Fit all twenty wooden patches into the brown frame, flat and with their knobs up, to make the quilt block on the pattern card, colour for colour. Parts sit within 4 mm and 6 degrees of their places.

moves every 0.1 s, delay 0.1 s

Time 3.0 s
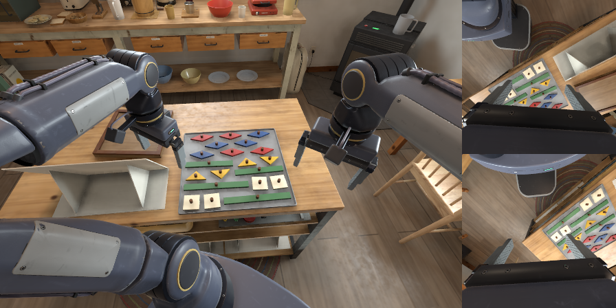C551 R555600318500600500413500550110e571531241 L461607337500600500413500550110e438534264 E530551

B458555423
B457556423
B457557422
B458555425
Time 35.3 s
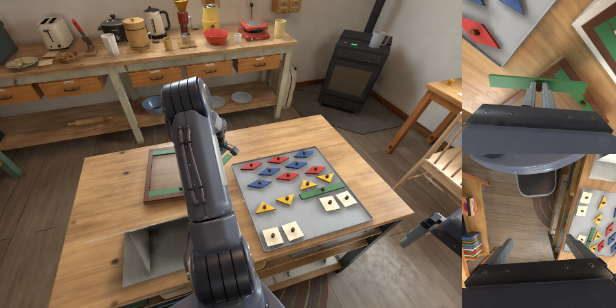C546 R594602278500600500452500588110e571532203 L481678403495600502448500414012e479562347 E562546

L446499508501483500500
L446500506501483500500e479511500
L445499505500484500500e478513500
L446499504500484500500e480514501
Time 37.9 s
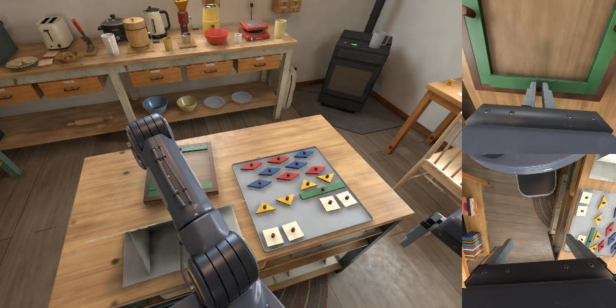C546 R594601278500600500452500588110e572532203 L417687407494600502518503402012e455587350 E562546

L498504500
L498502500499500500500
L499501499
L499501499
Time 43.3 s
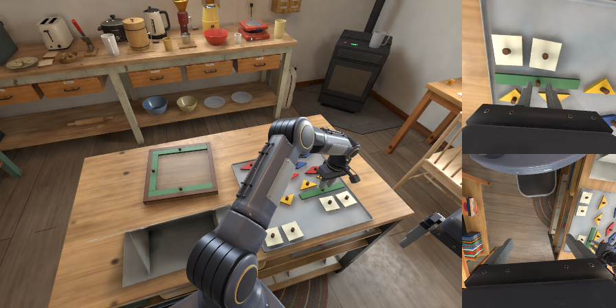C546 R593601278500600500452500588110e571532203 L602687385500600500405500469027e541589353 E562546

L500514503
L499515503
L499512501
hold
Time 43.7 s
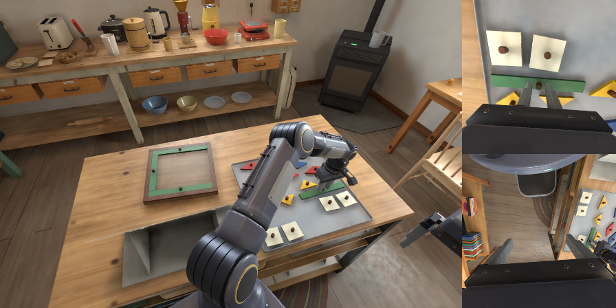C546 R593601278500600500452500588110e571532203 L602693386500600500405500469027e543594353 E562546

L499502499
hold
L499500499500500500481
hold
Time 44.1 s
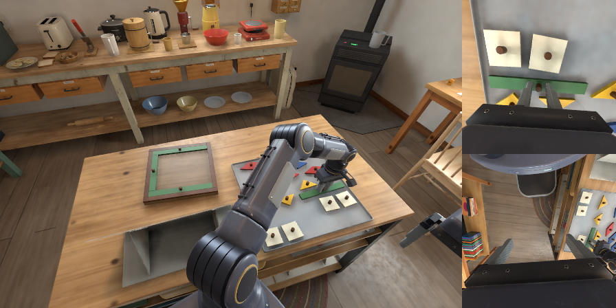C546 R593601278500600500452500588110e571532203 L602694386500600500405500469027e543594353 E562546

hold
L499499500
hold
hold
L499493499
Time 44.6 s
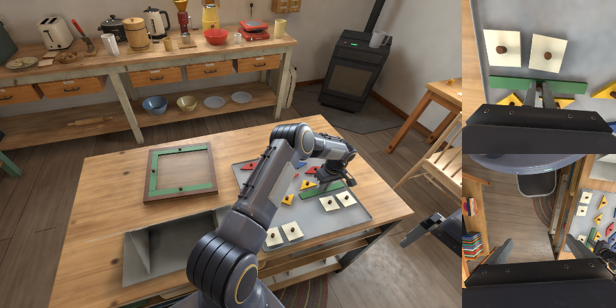C546 R593601278500600500452500588110e571532203 L602693386500600500405500469012e543594353 E562546

L499483499
L495474501500497500500
L486468504500493500500
L473471507500489500500e477474503
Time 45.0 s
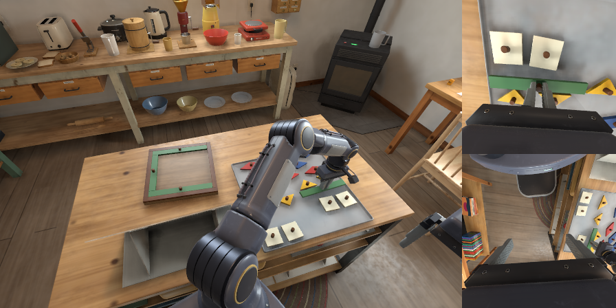C546 R593602278500600500452500588110e571532203 L600685386500600500406500466012e539586353 E562546

L459480510500486500500e469475505
L450489512500484500500e466477505
L446495513500483500500
L447497513500484500500
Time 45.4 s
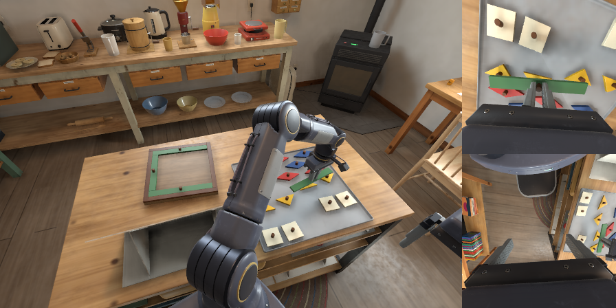C546 R593602278500600500452500588110e571532203 L582678390500600500416501446012e525576355 E562546

L447498513500484500500
L447499513499484500500
L448500513499484500500
L447500513500484501500
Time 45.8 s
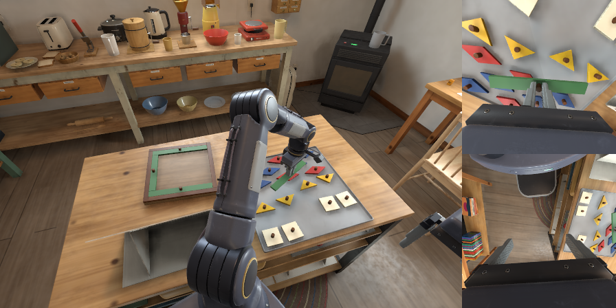C546 R593602278500600500452500588110e571532203 L559678396501600500432500427012e512570355 E562546

L448499513500485501500
L448499513500485500500e474495499
L447499513500484500500e473497499
L448499513500484500500e476498499
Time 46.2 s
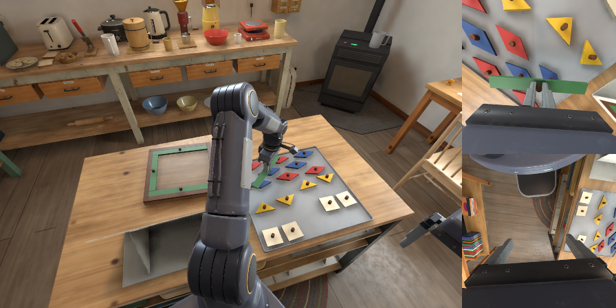C546 R593601278500600500452500588110e571532203 L536678402500600500451500413012e501567354 E562546

L447499513500484500500e478498499
L448499513501484500500e479500499
L448500513500484501500
L447500513500484500500
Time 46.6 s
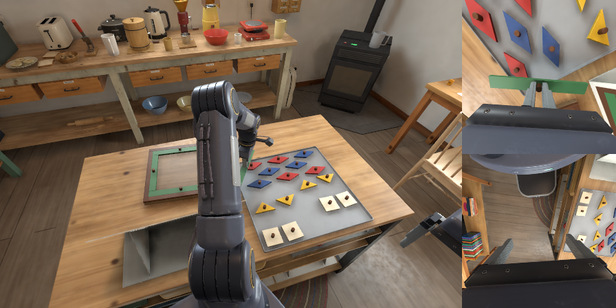C546 R594601278500600500452500588110e571532203 L514677408500600500474500404012e492567353 E562546

L447499513500484500500
L446500513500484500500
L449503512501485500500
L453506511501486501500
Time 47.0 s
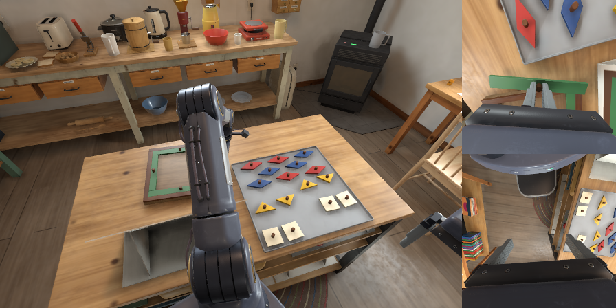C546 R594601278500600500452500588110e571532203 L490678414500600500498500400012e484570354 E562546

L461509509500487501500
L472513506500490500500
L484514503501493500500
L492511501501496500500
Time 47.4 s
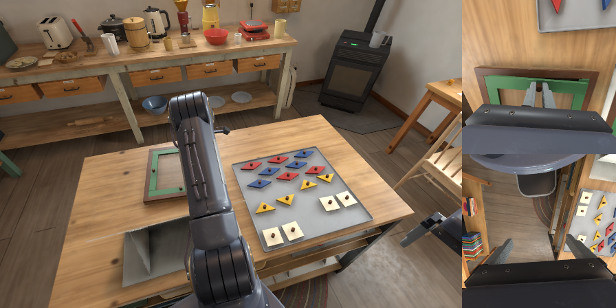C546 R594601278500600500452500588110e572532203 L476683417500600500515500401012e480576356 E562546

hold
hold
L500499499500500500500
hold
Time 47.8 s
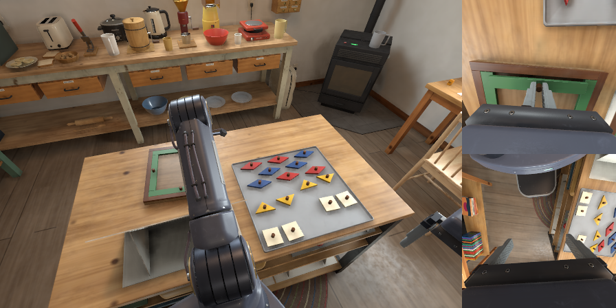C546 R594601278500600500452500588110e571532203 L475685418500600500518500402012e479577357 E562546

L500499499499500500500
L500498498498500499500
L500500498497500499500
L500503498497500500500
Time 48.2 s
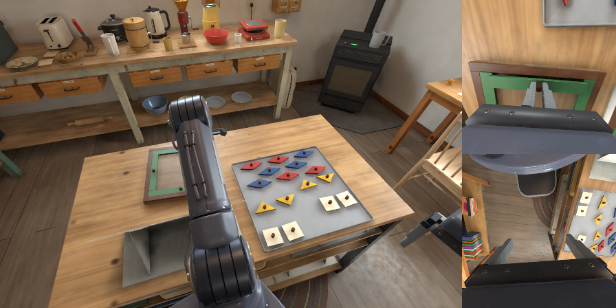C546 R594601278500600500452500588110e571532203 L475685418501600497518497402012e479579357 E562546

L500504500
L499503502
L499502501
L499503500502500500500
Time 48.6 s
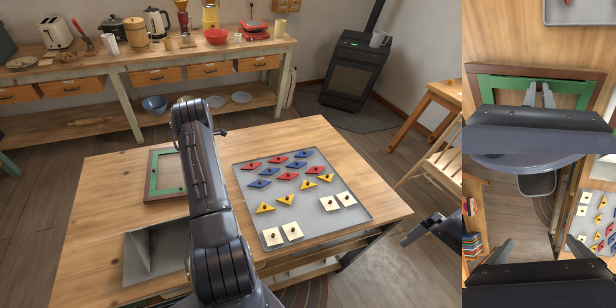C546 R594601278500600500452500588110e571532203 L475687418500600496518496402012e480581358 E562546

L500504500503500500500e497498498
L501503499503500500500e496498498
L502503499503500500500
L502503499
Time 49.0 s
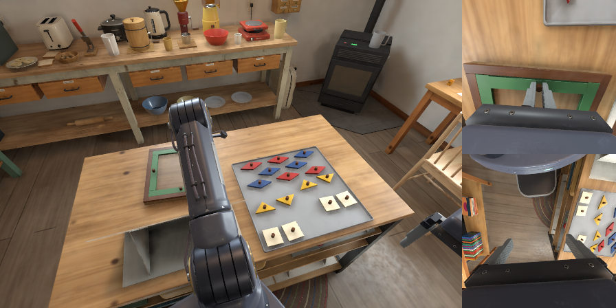C546 R594601278500600500452500588110e572532203 L475689418500600500518500402012e479580358 E562546

hold
hold
L500500499500500500515
hold
hold
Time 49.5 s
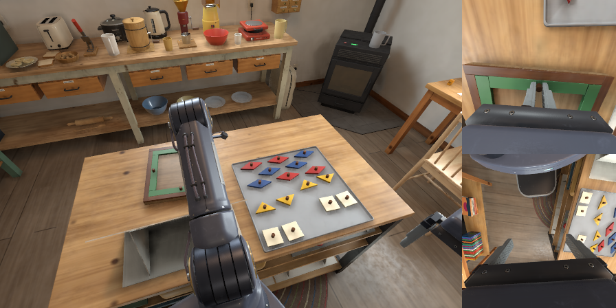C546 R594601278500600500452500588110e571532203 L476689418500600500518500402012e479580358 E562546

hold
hold
hold
L499497499
L499490499
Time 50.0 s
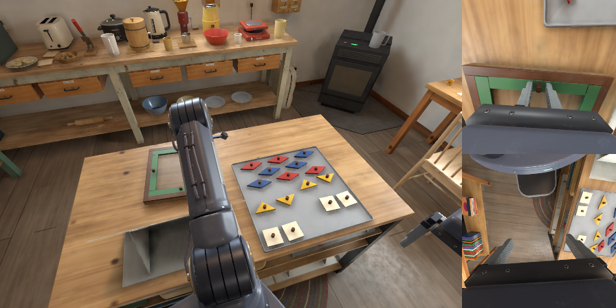C546 R594601278500600500452500588110e571532203 L476689418500600500518500402027e479580358 E562546

L501482498500502500500
L510477495500505501500
L521478490500509502500
L533482486500512502500
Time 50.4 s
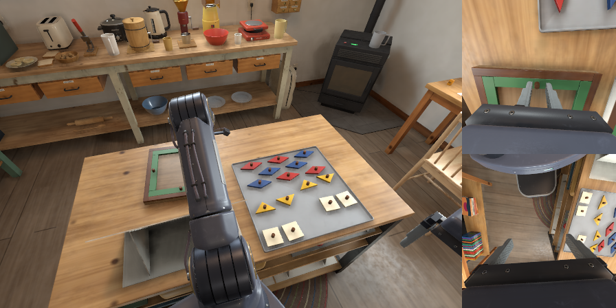C546 R594601278500600500452500588110e572532203 L480681416498600500510500401027e482573355 E562546

L543488482499513502500
L546494480499514503500
L547497481500514503500
L546499481501514502500e519490496
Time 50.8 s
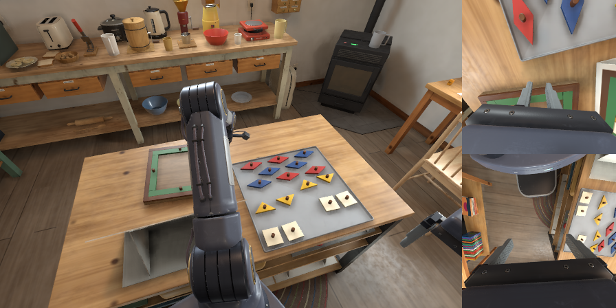C546 R594601278500600500452500588110e571532203 L500677408494600500489500401027e491565352 E562546

L545499481501514502500e518492497
L546499480500514502500
L547499481500514503500
L546499482501514503500
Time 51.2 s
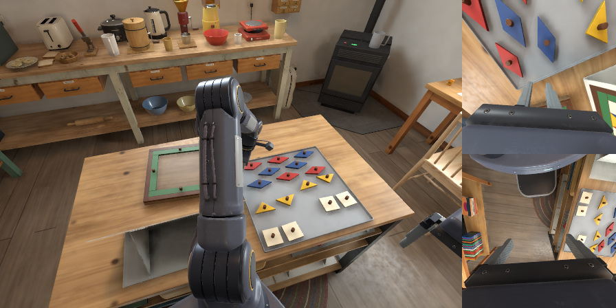C546 R594602278500600500452500588110e571532203 L520678401491600503469500405027e500563351 E562546

L548499481501514502500
L545500481501513502500
L546500481501514502500
L547499481501514502500e524503498
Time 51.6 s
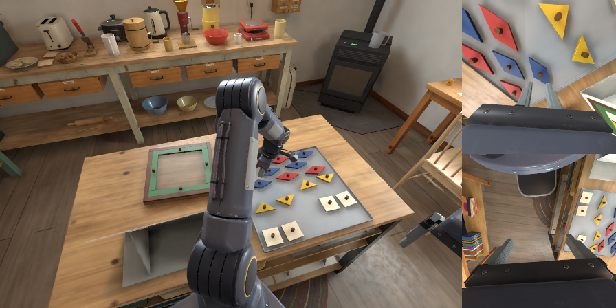C546 R593602278500600500452500588110e571532203 L542678393488599507449500414027e512562349 E562546

L546499482501514502500e524505498
L547500482502514502500e527506496
L548499481502514502500
L546499482502514501500
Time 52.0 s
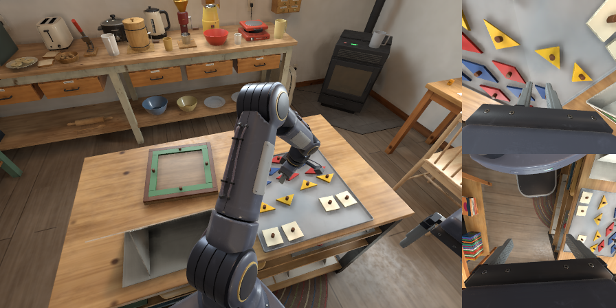C546 R593601278500600500452500588110e571532203 L563677385487598512432500427027e523564348 E562546

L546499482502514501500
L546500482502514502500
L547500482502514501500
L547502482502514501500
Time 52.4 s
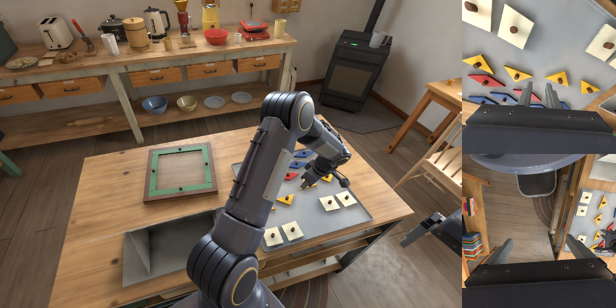C546 R593601278500600500452500588110e571532203 L583677377488598517418500443027e536568344 E562546

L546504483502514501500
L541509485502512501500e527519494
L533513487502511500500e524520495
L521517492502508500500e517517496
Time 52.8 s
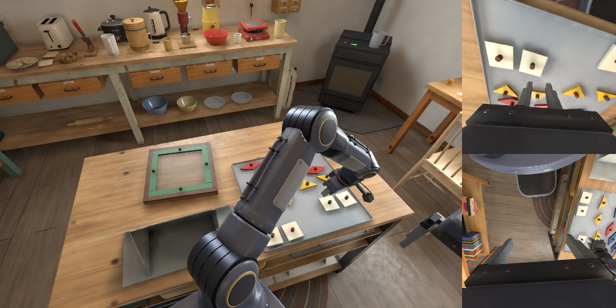C546 R593602278500600500452500588110e571532203 L603682370490597523408500461027e548575341 E562546

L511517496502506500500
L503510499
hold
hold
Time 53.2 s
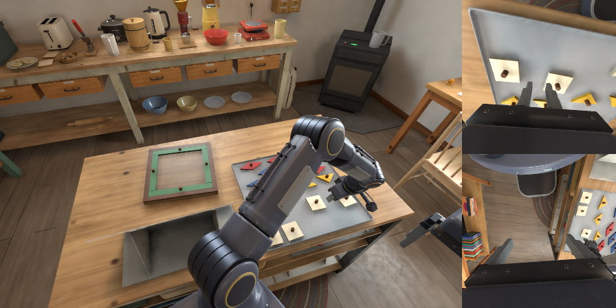C546 R593601278500600500452500588110e571532203 L604686370491596525407500464027e551579341 E562546

hold
hold
L489500500
L478500501
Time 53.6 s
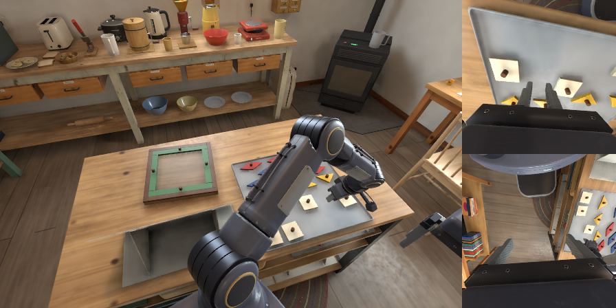C546 R593601278500600500452500588110e571532203 L603686370491596525407500464027e550578341 E562546

L473499501
L474499501500499500500
L474500502
L475500501499499500500
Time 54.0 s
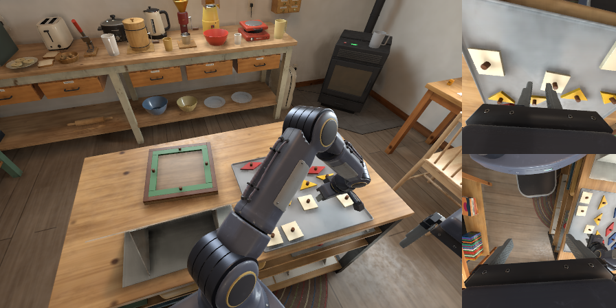C546 R593601278500600500452500588110e571532203 L591686371490596525407500464027e545573342 E562546

L479499501
L483499501
L490500500
hold
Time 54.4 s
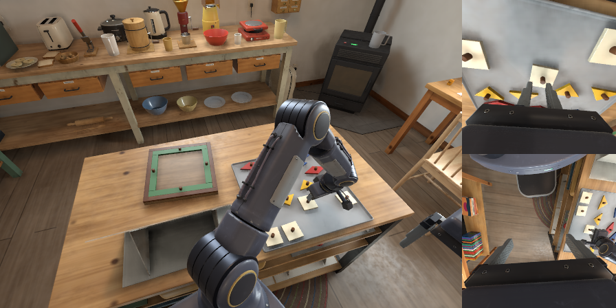C546 R593601278500600500452500588110e571532203 L585686371491597524407500463027e541570343 E562546

hold
L496503500
L494506500
L494509500
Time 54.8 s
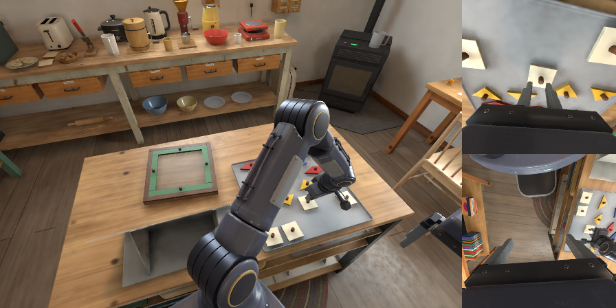C546 R593601278500600500452500588110e571532203 L583688371490597524407500463027e541570343 E562546

L496510500
L498510500e503509504
L499510500e503509504
Le503506502
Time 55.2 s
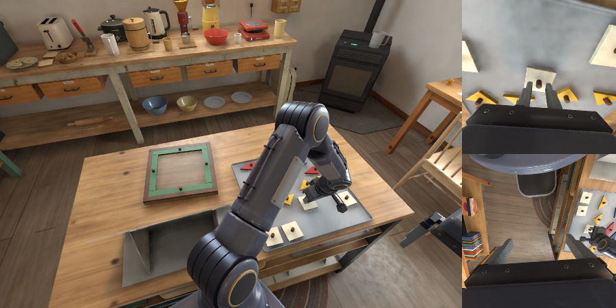C546 R593601278500600500452500588110e571532203 L583692371490597524407500463027e542573344 E562546

L500501500
hold
L499500500500500500481
hold
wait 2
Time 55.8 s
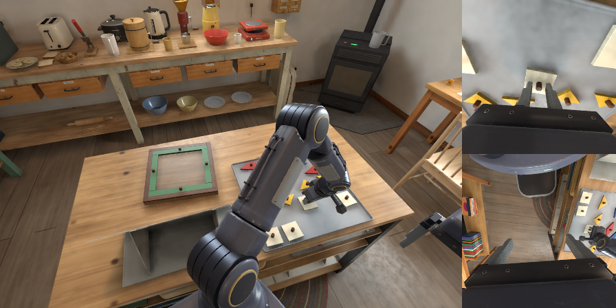C546 R593601278500600500452500588110e571532203 L583693371490597524407500463022e543574344 E562546

hold
hold
L499493499
L499483499
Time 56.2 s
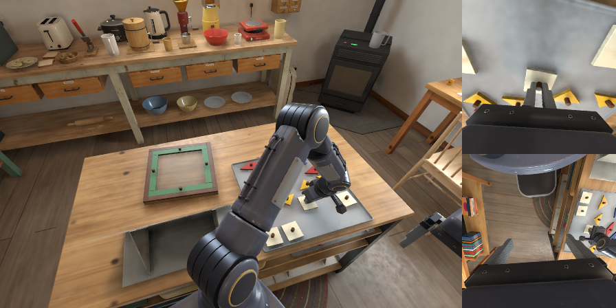C546 R593601278500600500452500588110e571532203 L583693371490597524407500463012e542573344 E562546

L495474502
L486470505
L473473509
L459481514
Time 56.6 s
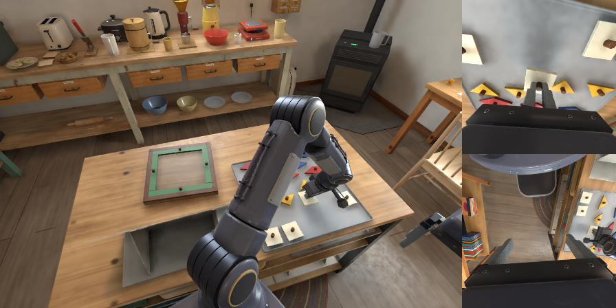C546 R593601278500600500452500588110e571532203 L579681373491597524407500463012e534564343 E562546

L451490518500500500500e465485505
L449495518500501500500
L449498518
L449499518
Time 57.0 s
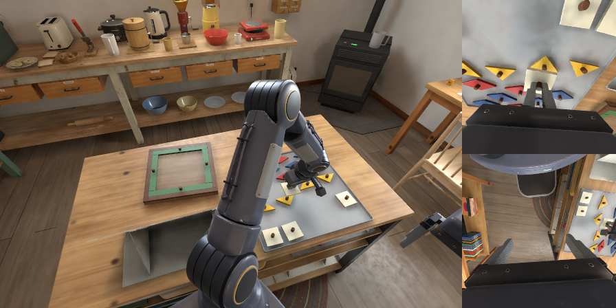C546 R593601278500600500452500588110e571532203 L558677380491597524407500464012e520558344 E562546

L448500518
L449499518500501500500
L448499518
L449499518
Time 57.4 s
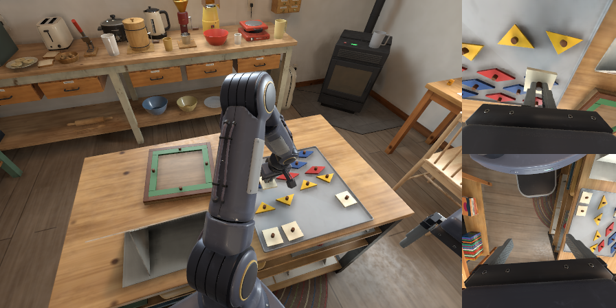C546 R593601278500600500452500588110e571532203 L536677388491597524406500465012e507555344 E562546

L449500517
L448500518e470501502
L449499518501501500500e469503502
L450499518
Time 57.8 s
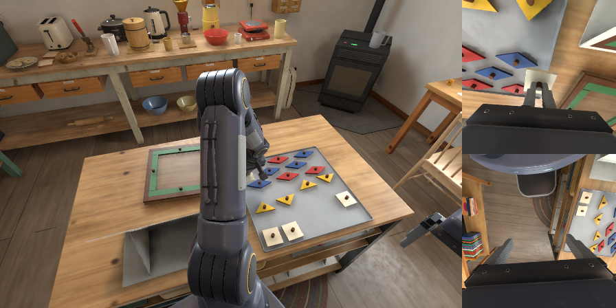C546 R594602278500600500452500588110e571532203 L513678396491597524406500465012e494556345 E562546

L450499518
L448500518500501500500
L448500518
L449499517
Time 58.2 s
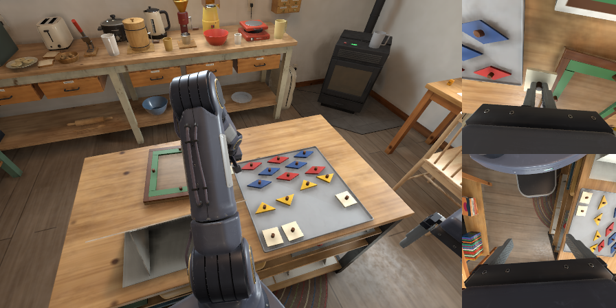C546 R594602278500600500452500588110e571532203 L491678404491597524406500467012e482558345 E562546

L449499517
L450500518500501500500
L448500518
L450499517
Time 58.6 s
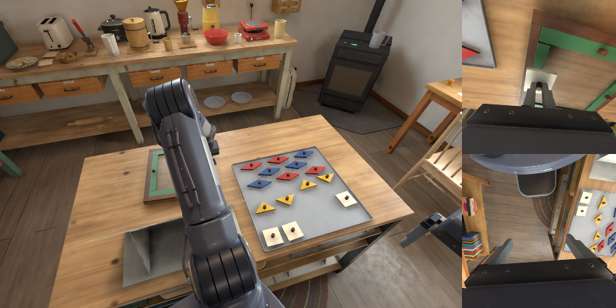C546 R594602278500600500452500588110e571532203 L469678412492597524405500467012e469564345 E562546

L451499517501501500500e471519498
L450500517
L449500517
L450500518
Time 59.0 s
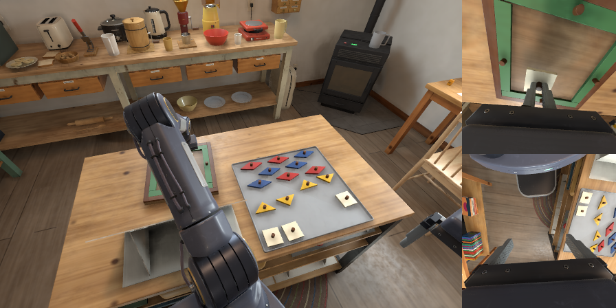C546 R594601278500600500452500588110e572532203 L447678420492597524405500468012e457574344 E562546

L454502516
L460503513500501500500
L469505510
L480507507
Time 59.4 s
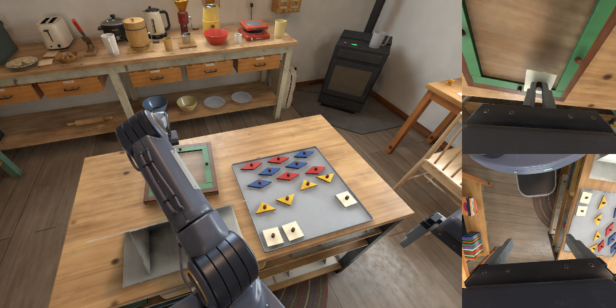C546 R594601278500600500452500588110e572532203 L428679426493597524405500469012e451586346 E562546

L490507503501500501500
hold
hold
hold
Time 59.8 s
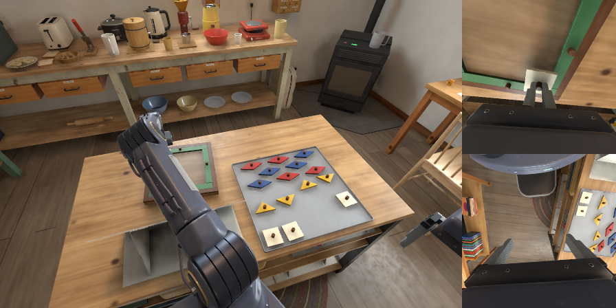C546 R594601278500600500452500588110e572532203 L424681428492597525405500469012e450589347 E562546

hold
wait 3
L501499499
hold
hold
